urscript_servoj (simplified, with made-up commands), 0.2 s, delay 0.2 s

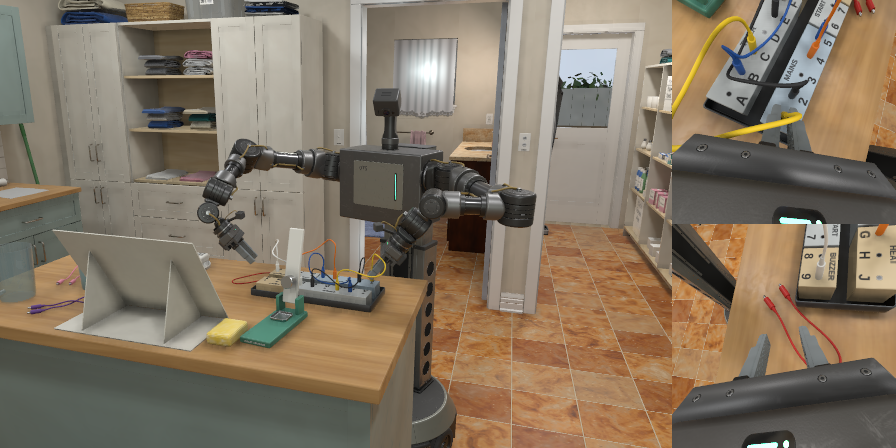R joints 105 25 -134 67 -44 68 21, 574 -219 66, -38 55 -74, 82 57 0, 42. L joints 85 59 -85 127 -54 -7 95, 488 208 72, 31 -53 -79, -87 -50 0, 11. Torso joints 725. Base. Camera 1796 1044 631, -78 -58 -25, -60 80 0
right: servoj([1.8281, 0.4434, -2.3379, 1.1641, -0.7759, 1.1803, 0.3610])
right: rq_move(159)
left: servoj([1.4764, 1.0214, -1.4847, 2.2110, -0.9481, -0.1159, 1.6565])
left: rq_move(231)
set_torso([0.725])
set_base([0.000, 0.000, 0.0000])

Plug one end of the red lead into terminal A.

right: servoj([1.7376, 0.4556, -2.2463, 1.2386, -0.7569, 1.0381, 0.4086])
right: rq_move(167)
left: servoj([1.4285, 1.0191, -1.4958, 2.1897, -0.9191, -0.1451, 1.6119])
left: rq_move(255)
set_base([0.000, 0.000, -0.0003])
